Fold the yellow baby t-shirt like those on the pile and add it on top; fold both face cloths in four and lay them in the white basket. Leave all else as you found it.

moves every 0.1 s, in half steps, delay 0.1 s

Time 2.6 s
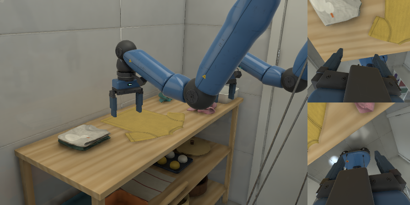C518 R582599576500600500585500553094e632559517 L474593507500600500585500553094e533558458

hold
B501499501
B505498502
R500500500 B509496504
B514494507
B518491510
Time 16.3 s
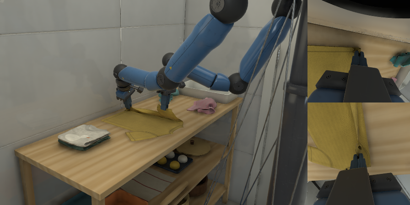C518 R512614578491600497559508581005e593576565 L468623613512589545553456573004e514563528

R487514481498500500500 L495500493509500494500
R489514484 L495502493507500495495
R494508491 L497500495505500497500
hold
hold
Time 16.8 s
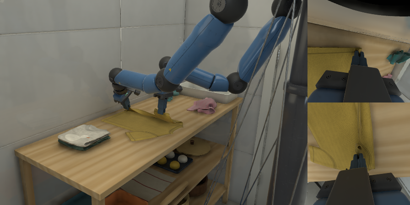C518 R509617574491600496559509580005e592575564 L466623612516584552550448569004e513564525

hold
hold
L500500500
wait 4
R497502495502500498500 L500500500503500496500
R494508491505500495500 L500502498507500495500
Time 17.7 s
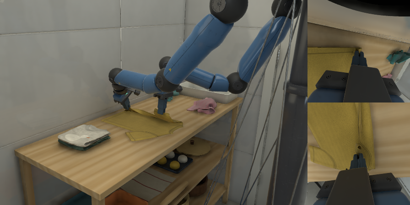C518 R509617574491600496559508580005e592575564 L466623612517584552549447569003e513564525

R492512488505498493500 L498502498509500494500
R492512486507498493500 L498502498511500494500
R490514486509500494500 L500502500512500492500
R490516486510500492500 L500504498512500490500
R492518488510500490500 L498502500514500490500
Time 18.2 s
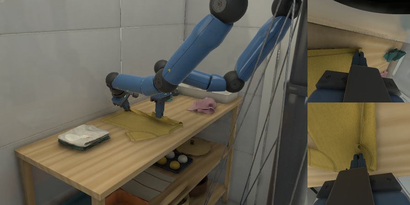C518 R507620570498600503558499581005e588573562 L466624611522577559546438564003e511564523

R492516488510500488500 L500504500514500490500
R494514491510500490500 L498504498514500492500
R495512493508500491500 L498502498511500494500
R497512495506500491500 L500502498509500494500
R499508496505500493500 L500500500507500495500
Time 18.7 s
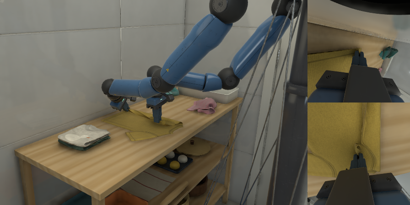C518 R505625568508599512558486581005e581569559 L466625611528568568541428556003e509563522

L500500500505500497500
R500500500
hold
hold
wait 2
R502500500502500500504 L500498502500500500510
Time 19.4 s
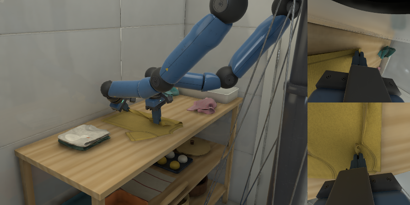C518 R505626568510599513557483580005e579568559 L466625611529565570539425554003e508563521

R502500502502500500511 L502498502500500500513
R502500502 L504498503
R502500502500500500517 L504498503500500500517
hold
R500498500500500500505 L500498500500500500505
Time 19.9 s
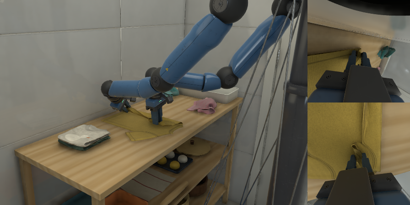C518 R505626568510599514557483580022e579568559 L466625612529565570539425554020e508563522

R498496498 L500496500
R498494498500500500505 L500496500498500500504
R498494498 L500494500
R498494498 L500494500
R498492498498502502500 L500490498
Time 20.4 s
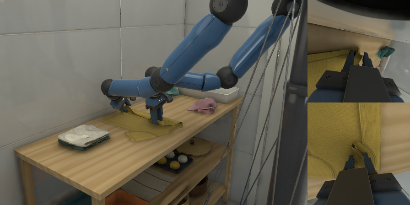C518 R505625568510599514557483580032e579568559 L466623612529566569539426554028e508563522

R499488496497502504500 L499488496
R499486496497500506500 L496486491
R497482495495500507503 L492484486
R497480495495500505500 L491484482
R497480495497500506504 L491482482
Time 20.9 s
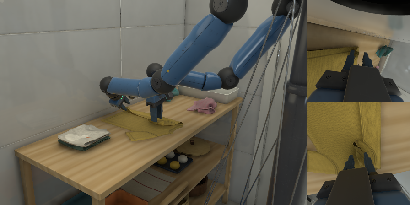C518 R504621567505599510559488580032e580569559 L465620609529566569539426554028e509564520

R499482496497500506500 L489482482
R500482498497500506500 L489482482
R500482498497500506500 L491484482495500505500
R500484500497500506500 L491484482488500508500
R500486502497500506500 L493482480486502510500
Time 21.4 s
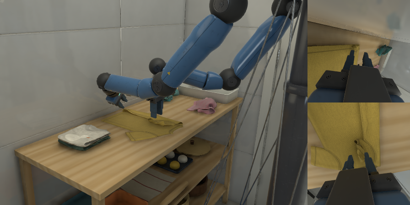C518 R504616566500600508559494580036e582570559 L462615604527569568541428556028e509566517

R500486502497500506500 L492482480486502512500
R500486502497500507500 L492484478486500512500
R500484502497500507500 L492484476486500510500
R502484502497500506500 L493484474486500510500
R501486504497500506500 L491482474486500510500
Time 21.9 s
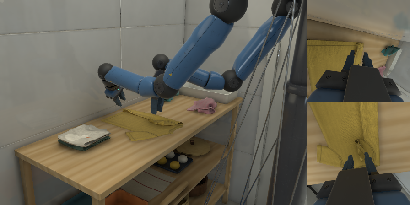C518 R503612566494600505559500581036e584572560 L459611598520579557548441565028e511567516

R501488506497500506500 L493482474484500509500
R501488506497500506500 L493482472484500511500
R501486506497500506500 L491482472486500512500
R503488507497500506500 L491484472488500510500
R501492504 L495490483491500504500
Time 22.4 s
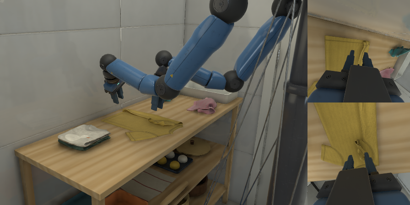C518 R504608568489599502559505581036e586573561 L457606591512588546553455572028e512568516

hold
L500500500
hold
R502500500500500500497
R507504503498500502500
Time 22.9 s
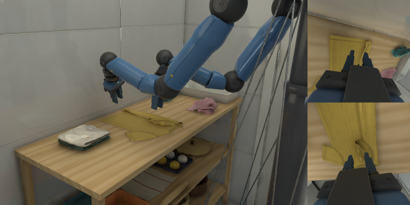C518 R504608569488599501559506580036e587573562 L457605589511590543553458574028e512568516

R515510507495500503500
R517514509493500503500
R516514511494500501491
R516512511494498501500
R517514509494498501495
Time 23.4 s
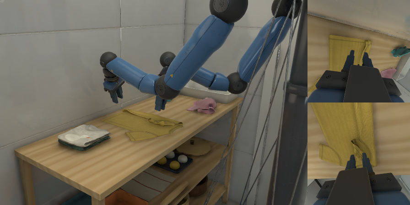C518 R508611571486599496559511580024e591575563 L457605589511590543553458574028e512568516

R517514507493500503500
R517514507493500503495
R515516507493500503500
R515516509491500502495
R513518506491500502500
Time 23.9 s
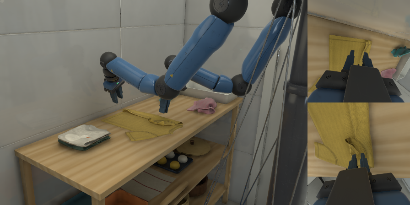C518 R512615573484598490558518580008e597578564 L457605589511589543553458574028e512568516

R511518504491498502493
R512518502491498502500
R508518501491500502500
R506522499491500502500
R505524497492498501500
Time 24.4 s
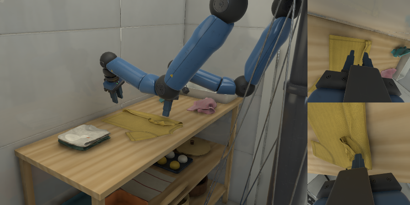C518 R514620574482597481557526578000e601579566 L457605589511589543553458574028e512568516

R503524496494498501500
R501522496494500501500
R501516496
R497508493496500499500
R491504484
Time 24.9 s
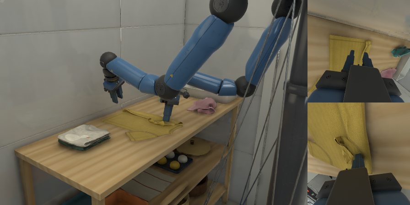C518 R515626573482595476556530577000e602580566 L457605589511590543553458574028e512568516

R486502479
R482500476
R482500474
R482498476
R482496476
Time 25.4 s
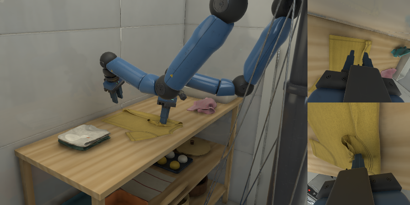C518 R511627567482595475556531577000e599579565 L457605589511590543553458574028e512568516

R482498476
R480498476
R478496476
R478498476
R480500474
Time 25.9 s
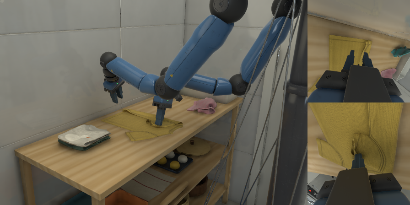C518 R505626560482595475556531577000e595577564 L457605589511590543553458574028e512568516

R480498474
R483498481
R488498486500500502500
R491494492502500502500
R493490495502500502500
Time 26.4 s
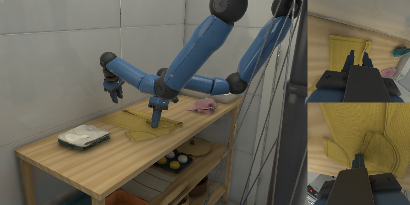C518 R501626555482595475556531577000e591575562 L457605589511589543553458574028e512568516

R495486495502500502500
R496486497502500502500
R496484497502502502500
R494482497502502502500
R496480499
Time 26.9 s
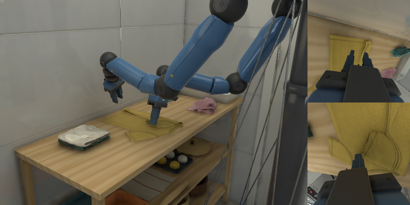C518 R499622554479595477556531577000e591575561 L457605589511589543553458574028e512568516

R496480501502500502500
R496480501
R498480500
R500488500
R500496500
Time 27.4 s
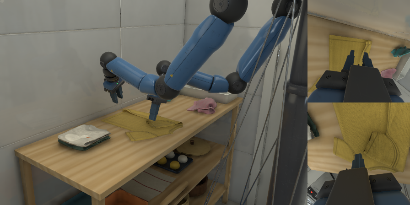C518 R498617554478595478556531577000e590575561 L457605589511589543553458574028e512568516

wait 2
B500500501
B500503509
B500509525
B500515542
R495500495502500500500 B499520554
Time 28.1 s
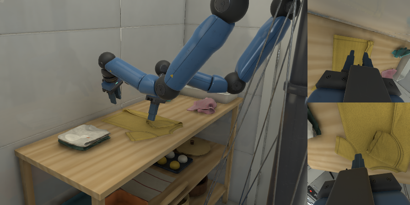C518 R496617550479595477553531579000e587575560 L453605584509590543551459576028e511568511

B499523562
B498524566
B498523565
B498520557
B499516545
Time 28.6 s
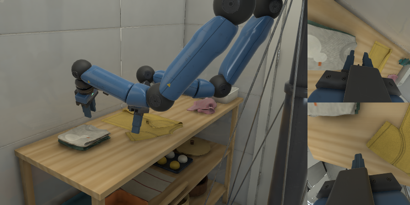C518 R480617513484595473533531589000e567575544 L431606536499589545532458585028e505568480

B500511530
B500504513
hold
hold
hold
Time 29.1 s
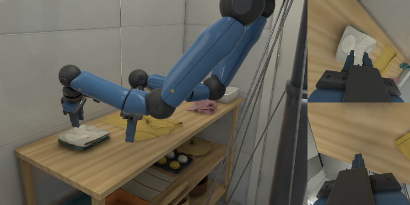C518 R477617497487595472525530592000e561575536 L426605515495589545523458587028e504568466

hold
hold
hold
hold
hold
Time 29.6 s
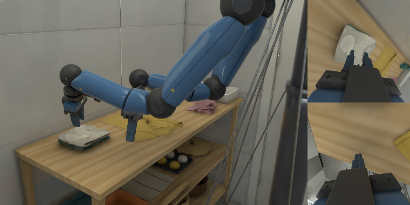C518 R477617497487595472525531592000e561575537 L426605515495589544524458588028e504568467

hold
R507496520502502500510 L501500494498502500500
R511494539504504501508 L502500488496504501500
R514494547504506499500 L505498487496504501500
R512492547504506499511 L506500489496504501500
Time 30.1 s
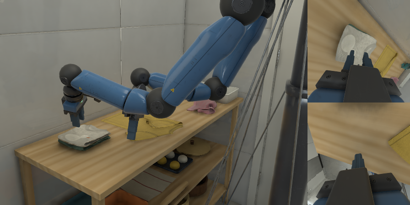C518 R479616502486595473526530592000e562576538 L426605514495590543525459588028e504568466

R511492551504506499500 L506500489496504501500
R510494553506508501509 L508500487494504501500
R508494554506508501500 L510500488494504501500
R506494556506508499513 L510502488494504501500
R503494560506508499500 L512502488494504501500
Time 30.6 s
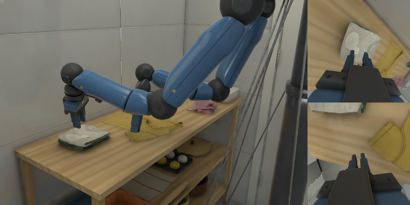C518 R481614516484596478532526591015e567578542 L428605511496592539529464589028e506569466

R501496561506508499506 L512502488494506501500
R497496562508508499500 L514502488494506501500
R493496562508510499504 L517502487492506501500
R485496560508510499500 L521504486492506501500
R476498561508510499500 L523504488492508501500
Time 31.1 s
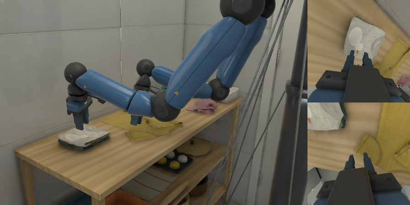C518 R481613533484598486540520590030e567578546 L432606507497594533533470589028e508571465

R468500561508510499500 L531504496490508500500
R457502565508508499500 L544508506487510502500
R448504572508508499500 L559512519487510502500
R443506575510508500500 L570512529488510500500
R439508574510508500500 L575514536486510499500
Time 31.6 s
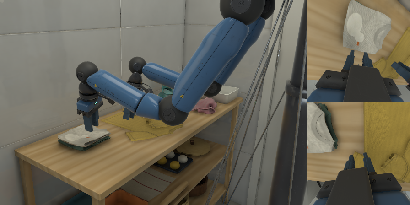C518 R471614551484598494547513587030e558574550 L443608508498597524541479589028e515575466

R438508572508508499500 L575516543488510500500
R439508564508508499500 L575518545488510500500
R445510557510508500500 L570518541488510500500
R455510546510508502500 L560518538488510500500
R463510536508508501500 L549518532490510500500
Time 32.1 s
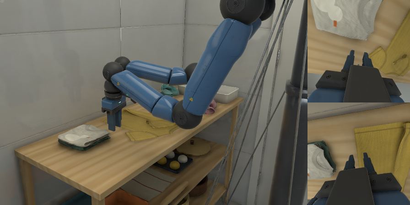C518 R454616569485599504554505584030e542563556 L463613519499599512549490586028e527579470

R471510523 L538518525492508501500
R479510516504502501500 L529518522494506499500
R483514513 L523518519
R484514511 L521518516498502500500
R486514512500502500500 L520518514498502500500
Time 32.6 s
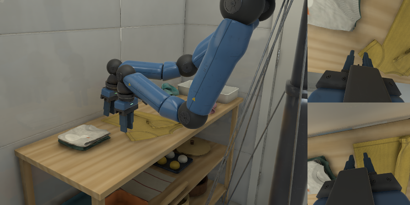C518 R447620576485598509557501582030e534555559 L473618526500600504555496583028e531579472

R488512510 L516518511498502500500
R491512506 L514518511498504500500
R493514505502500498500 L512518510498504500500
R495512505 L511516508498502500500
R497512504 L509516508498502502500
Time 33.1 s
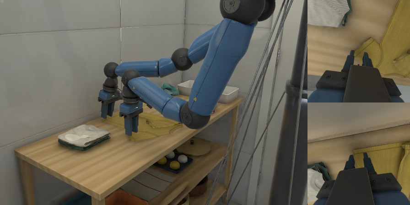C518 R444624579486598510558501581030e529548560 L477623529500600502557498582028e533580473

R498512502 L507516507498502502500
R500512500500502500500 L505514507498500500500
R500506500
L502502500
hold
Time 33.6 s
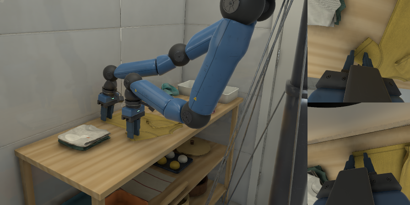C518 R443627579486598510559500581030e527545561 L479627531500600500558500582028e533580474

hold
R500500500 L500500500
R500504502 L500504500
R499508504 L500510500
R499512504 L500512500
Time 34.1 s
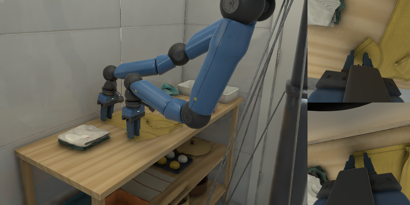C518 R443627579486598510559500581030e526544561 L479628531500600500558500582028e533580474

R500510502 L500512500
R500512500 L500512500
R500510500 L500510500
hold
L500508500
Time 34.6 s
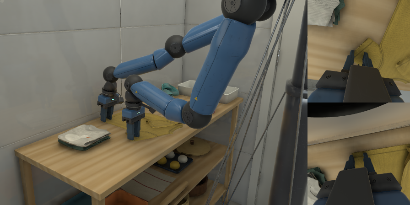C518 R443628580486598511559500581030e522536562 L479629531499600500558500582028e533580474

hold
hold
R502508500
R502508500500500500496 L500508500500502498496
L502508502
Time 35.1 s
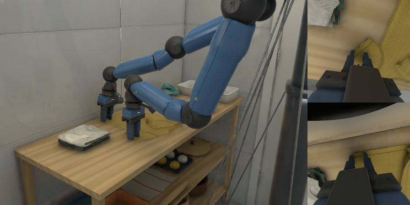C518 R443628580486598511559500581030e523538562 L479629531499600500558500582028e533580474

R504510503498500500492 L502508502498500500492
R503510505 L504506503
R505510505500500500496 L504506503500500498496
R505510505 L503508505
R505510505500500500496 L503508505500500500496
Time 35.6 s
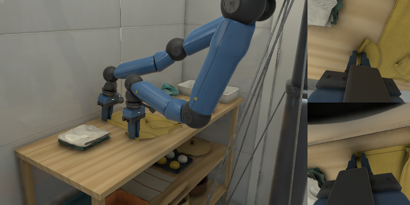C518 R443628580486598510559500581018e524540562 L479629532500600500558500581017e533580474

R507510505 L503508505
R507510505498500500493 L503508505500500498493
R507512507500498500493 L505508505500500498493
R507512507 L505508505498500500495
R507510507500500498500 L505508505
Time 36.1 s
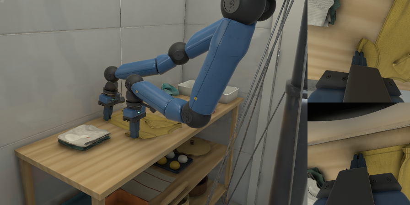C518 R444628581485598510558500581005e526544562 L480629533500600500558500581003e534579474

hold
L502508500500500498500
hold
hold
hold
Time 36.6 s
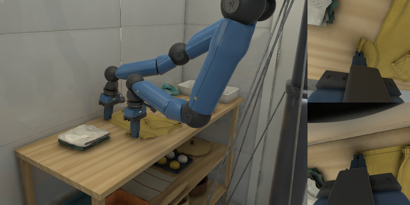C518 R444628582486598510558500581005e526544562 L480629533500600500558500581002e534579475

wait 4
L502506500
R506508503498500500500 L502500502500500500500
R506504503496500501500 L504492503
R506502503495500503500 L505484505502500500500
R506498503 L507478507502500502500
R506496503495500503500 L506476509502500502500
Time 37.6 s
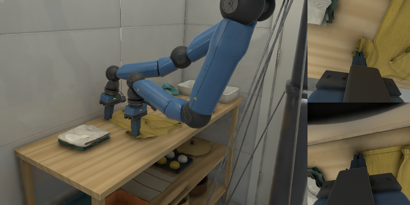C518 R445628582484598508558503581005e529548563 L481626534499600501558500581002e534580474

R504494503495500503500 L508474512502500502500
R503492505495500503500 L510472514502500502500
R503490507493500505500 L511474516502500502500
R505490507491500506500 L515472519504500503500
R507492505491500506500 L518470524504500501500
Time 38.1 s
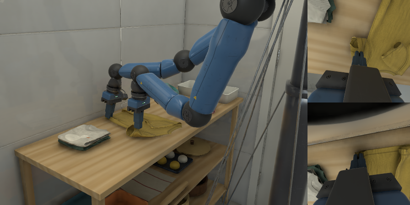C518 R446626584481598502558510581005e533552564 L484619538497600503558500581002e535579476

R507490507488500508500 L521466528506500501500
R508490510486500510500 L526466533506500501500
R506492511486500512500 L529468540506500501500
R508494512486500512500 L529474542506500501500
R508494512484500511500 L529484540506500499500
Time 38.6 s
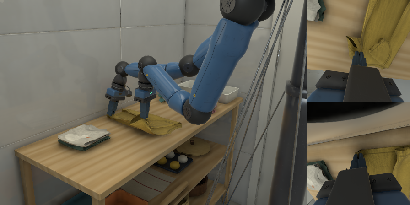C518 R447624586472596491557524579005e539558567 L490610547495600508558496581002e535578479

R508498510484500511500 L528494538
R506500509484500511500 L526500537503500496500
R506500509484500511500 L524504535
R507500507486500512500 L523508531503500496500
R507500507486500512500 L521510528
